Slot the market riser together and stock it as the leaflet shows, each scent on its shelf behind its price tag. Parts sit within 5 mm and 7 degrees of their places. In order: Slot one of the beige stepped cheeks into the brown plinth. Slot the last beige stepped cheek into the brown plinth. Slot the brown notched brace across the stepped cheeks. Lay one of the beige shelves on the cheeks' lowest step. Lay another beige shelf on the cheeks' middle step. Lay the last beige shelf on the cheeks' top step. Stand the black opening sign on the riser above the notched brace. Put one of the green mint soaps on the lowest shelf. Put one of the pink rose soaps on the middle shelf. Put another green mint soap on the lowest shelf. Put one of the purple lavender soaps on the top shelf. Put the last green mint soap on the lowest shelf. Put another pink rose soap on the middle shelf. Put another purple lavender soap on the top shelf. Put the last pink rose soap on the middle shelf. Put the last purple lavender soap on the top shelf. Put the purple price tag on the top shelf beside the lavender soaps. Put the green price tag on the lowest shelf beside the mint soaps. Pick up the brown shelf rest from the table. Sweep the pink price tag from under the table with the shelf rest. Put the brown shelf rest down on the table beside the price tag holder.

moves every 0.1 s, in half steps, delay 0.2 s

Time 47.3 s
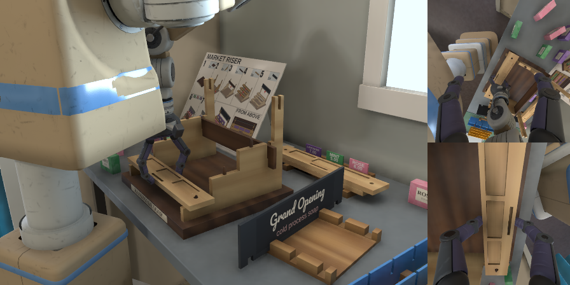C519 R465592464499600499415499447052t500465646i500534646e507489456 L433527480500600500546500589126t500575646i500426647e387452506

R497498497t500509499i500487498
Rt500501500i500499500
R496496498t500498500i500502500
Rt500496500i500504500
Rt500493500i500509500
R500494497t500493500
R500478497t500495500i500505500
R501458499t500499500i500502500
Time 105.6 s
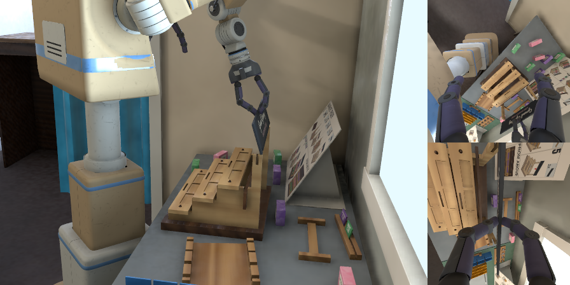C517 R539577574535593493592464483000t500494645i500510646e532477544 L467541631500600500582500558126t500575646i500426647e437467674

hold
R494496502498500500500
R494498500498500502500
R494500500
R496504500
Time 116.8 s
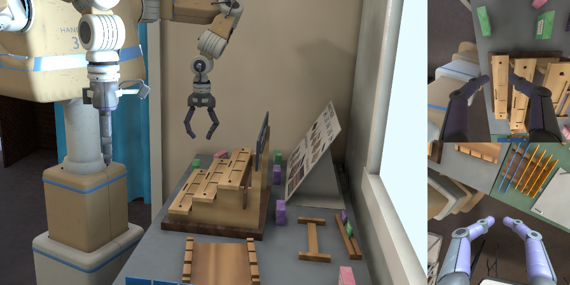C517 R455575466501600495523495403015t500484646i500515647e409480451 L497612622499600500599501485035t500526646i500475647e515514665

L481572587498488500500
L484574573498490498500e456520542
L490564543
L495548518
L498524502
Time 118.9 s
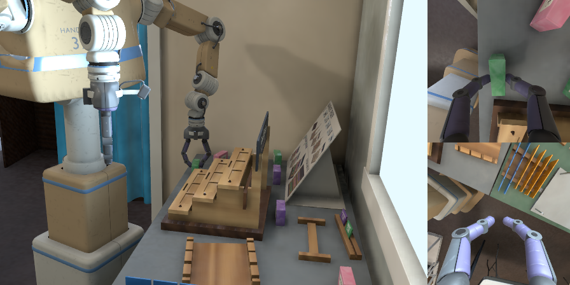C517 R455575466501600495523495403015t500484646i500515647e410480451 L492647649500600500600500497022t500518647i500479647e501529680

L498470500t500480491i500530486
L496446492
L497422476500502500500
L499420450500504500500
L501434418500506500500
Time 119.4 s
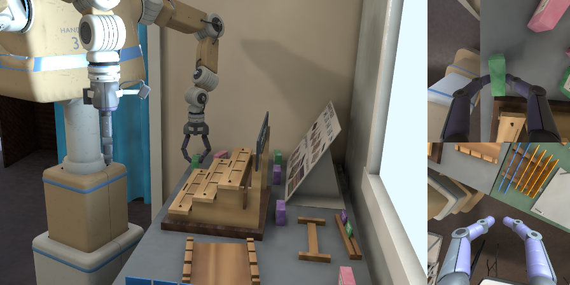C517 R455575466501600495523495403015t500484646i500515647e410480451 L492641649500600500600500497020t500517646i500481646e500525683

L500454394502508500500
L500474384502508500500e575530380
L501484382502508500500e570524364
L499486380500508500500e554518357
L497486382500508500500
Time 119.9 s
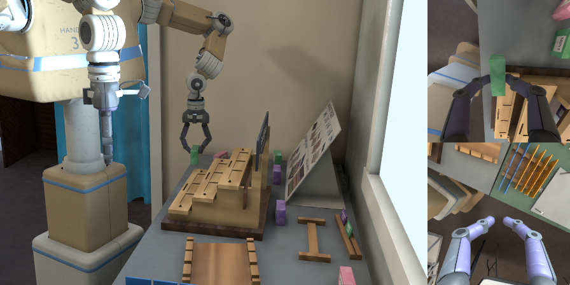C517 R455575466501600495523495403015t500484646i500515647e410480451 L492626626500600499600500491020t500517646i500481646e511526669

L497486382502508502500
L498490388500506502500
L500496396500506500500
L500510422500506498500
L498526458
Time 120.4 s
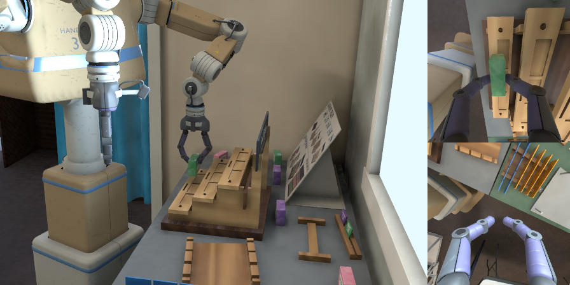C517 R455575466501600495523495403015t500484646i500515647e409480451 L493623593499600500599501484020t500517646i500481646e519530633

L497526486498502500500
hold
L500500504
hold
hold
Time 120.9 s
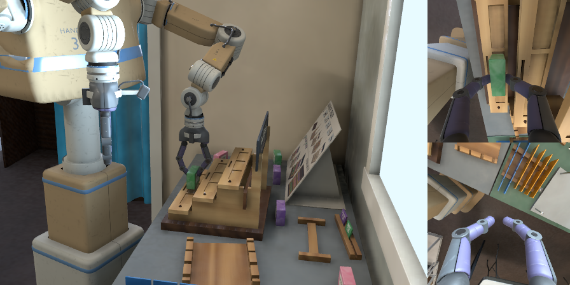C517 R455575466501600495523495403015t500484646i500515647e409480451 L493628582499600500598501481020t500517646i500481646e517533622

hold
hold
L498498500
hold
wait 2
L500502502
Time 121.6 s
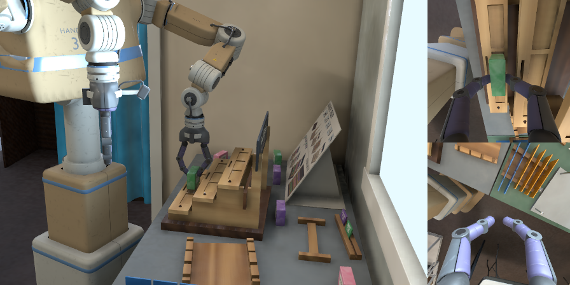C517 R455575466501600495523495403015t500484646i500515647e409480451 L493628582499600500598501481020t500517646i500481646e517533622

L500508504500498500500
L500508504
L500506504
L498504502
L498504502
L498502502
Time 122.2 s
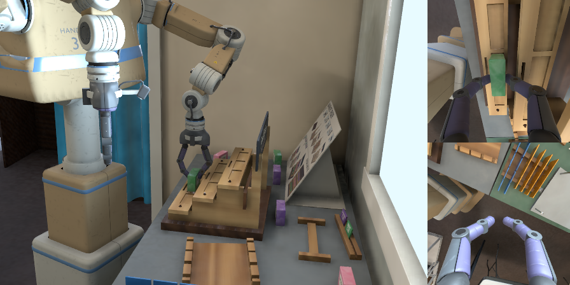C517 R455575466501600495523495403015t500484646i500515647e409480451 L493631582499600500598501482020t500517646i500481646e517534622

L498502502
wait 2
Lt500485494i500523491
L498496502t500495498i500508497
Lt500501500i500499500
Lt500503500i500497500
Lt500505500i500495500
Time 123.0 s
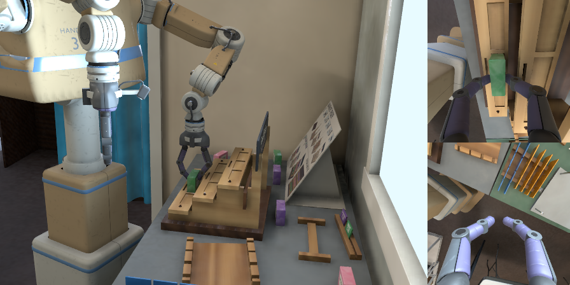C517 R455575466501600495523495403015t500484646i500515647e409480451 L493632582499600500598501482021t500518646i500480647e517535622

L498494502t500508500i500494500
L500478502i500496500
L500460504t500504500i500499500
L499450520
L500454542502502500500
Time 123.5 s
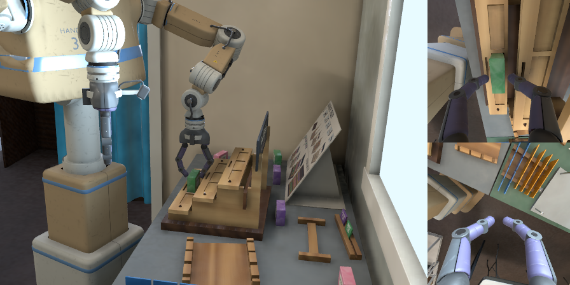C517 R455575466501600495523495403015t500484646i500515647e409480451 L493629582499600500598501482036t500526646i500474647e517534622

L504478576506506500500e511478555
L504506606508510500500e506490580
L507518619506510500500e496496600
L509522625506510502500e488494611
L509522623504510502500
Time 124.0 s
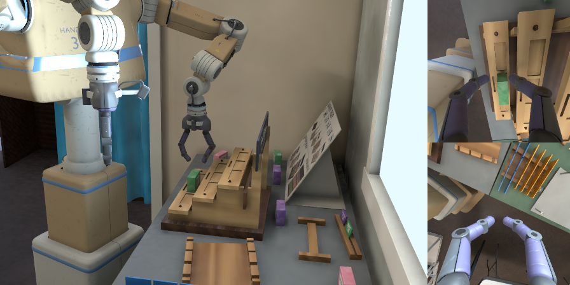C517 R455575466501600495523495403015t500484646i500515647e409480451 L494623601500600503597501477036t500527646i500475647e520528635

L513520621504510500500
L515520619504512500500
L519520619502512500500
L522520617500512500500
L526522616498514500500
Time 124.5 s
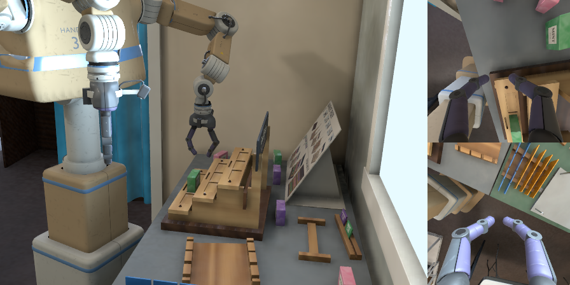C517 R455575466501600495523495403015t500484646i500515647e409480451 L498630634499600508594504467036t500527646i500475647e512526666

L534522614498514500500
L538520608496514498500
L543520599492516498500
L545520589490516499500
L539516564492512500500
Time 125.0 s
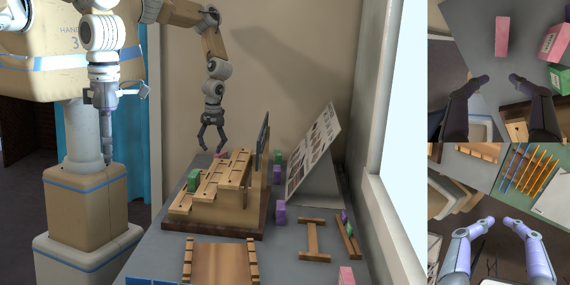C517 R455575466501600495523495403015t500484646i500515647e410480451 L507636665499600505590503456036t500527646i500475647e498519687

L526510537494508498500
L511504517
hold
hold
hold
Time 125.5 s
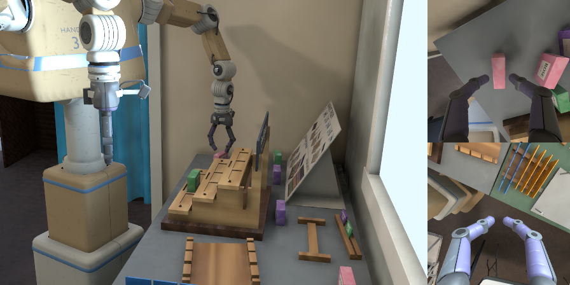C517 R455575466501600495523495403015t500484646i500515647e410480451 L515640677500600500586500449036t500527646i500475647e495519689

L498498500
L498508500t500495500i500505500
L498524498
L498530498t500495500i500505500
L498522498t500495500i500505500
L496512498t500495500i500505500
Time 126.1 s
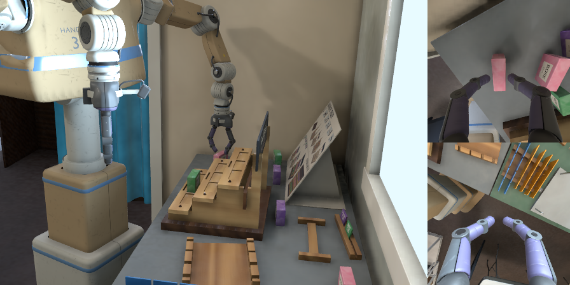C517 R455575466501600495523495403015t500484646i500515647e410480451 L515643677500600500586500449029t500523646i500478647e497521687

Lt500497500i500502500
Lt500493497i500511496
Lt500486494i500521491
L498486500t500481491i500529486
L498466498
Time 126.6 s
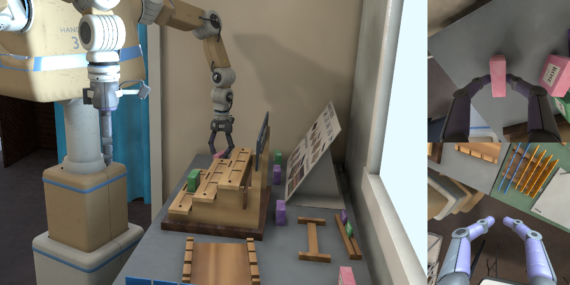C517 R455575466501600495523495403015t500484646i500515647e410480451 L515647677500600500586500449022t500519646i500481647e498524685

L499446478500496500500t500481492
L499432448500490500500
L498426420500486500500
L499430404500484502500
L500434390500484502500
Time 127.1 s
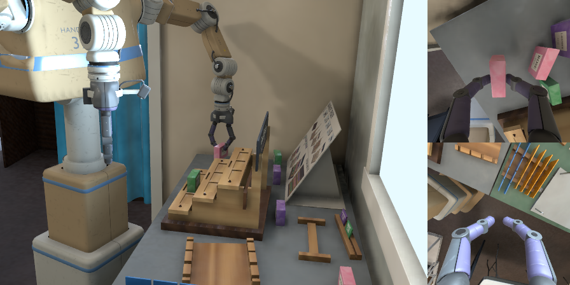C517 R455575466501600495523495403015t500484646i500515647e410480451 L515635669500600500588500453020t500518645i500481646e495517689

L498440388500484502500
L496442384500484500500
L495448382502486500500e564506429
L493456381502488502500
L491462381500488502500
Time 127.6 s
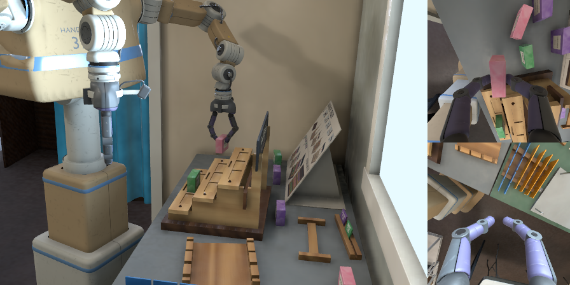C517 R455575466501600495523495403015t500484646i500515647e410480451 L515619639501600500594499467020t500518645i500482646e502516684

L489466377500488502500
L487472375500490500500e553504379
L485478373500492500500e545490366
L485484373500492500500e533484366
L484494383500492500500e517486373
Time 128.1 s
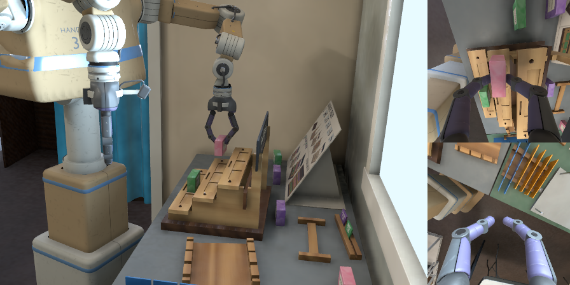C517 R455575466501600495523495403015t500484646i500515647e410480451 L513610606500600500597500476020t500518645i500482646e518518657

L484510397e502500384
L488526425498498500500e494516420
L492540464498498500500
L496534494
L500514502
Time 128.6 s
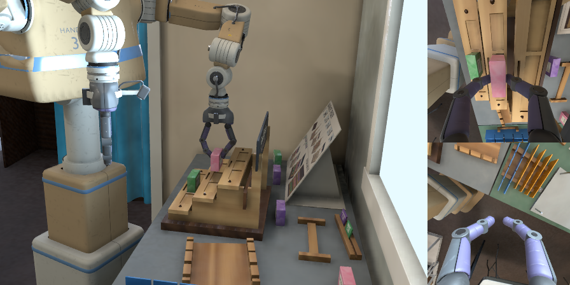C517 R455575465501600495523495403015t500484646i500515647e409480451 L510614579499600500598501481020t500518645i500482646e522517625

hold
hold
hold
L498502502
L498508504500500502500
L498508504
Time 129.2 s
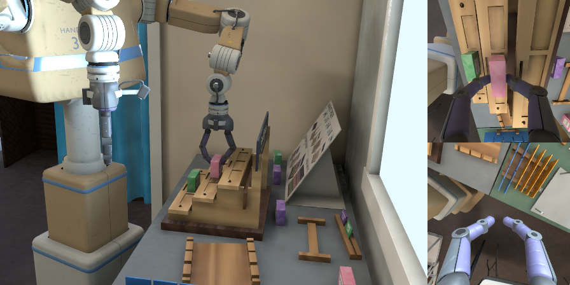C517 R455575466501600495523495403015t500484646i500515647e409480451 L511617579500600500598500481020t500518645i500482646e521520623

L500506502
L498506502
L498504502
L498502502
L498500502
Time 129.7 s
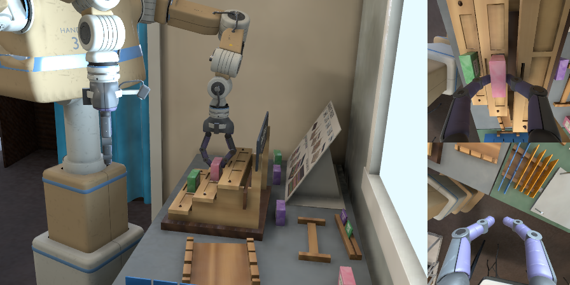C517 R455575466501600495523495403015t500484646i500515647e409480451 L511620579499600500598501481020t500518645i500482646e521522623

L498500502
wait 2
L498498502t500491497i500515495
Lt500499500i500501500
Lt500502500i500498500
L498498502t500504500i500496500
Lt500506500i500495500
L498494502t500507500i500495500
